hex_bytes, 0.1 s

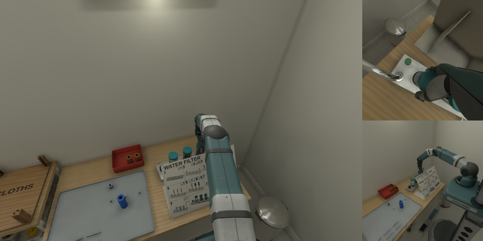R 124 815 770, -14 80 58, 19 60 -78, 73, tips 15 39 125, 23 126 114, 4 129 119. Base. Camera 940, 0 62 78, 100 0 0

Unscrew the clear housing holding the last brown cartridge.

7E48047FA7FC76F7406E38078497E47FA7E3810800800800800800800
